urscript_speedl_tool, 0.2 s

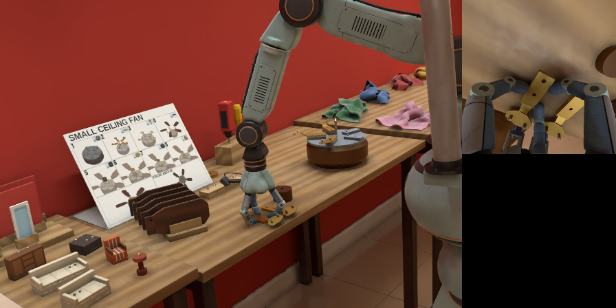R 16 617 1410, 0 100 0, 69 0 72, 35, tips 0 -27 133, 21 13 133, -21 13 133. Base. Camera 617, -3 29 96, 99 11 0

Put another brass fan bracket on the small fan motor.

speedl(in_tool([0.000, 0.000, 0.000, 0.00, 0.00, 0.00]), a=5)
rq_move(214)
set_thumb([0.000, 0.029, -0.014])
set_index([-0.027, -0.022, -0.020])
set_middle([0.045, -0.027, -0.020])
set_base([0.000, 0.000, 0.00])
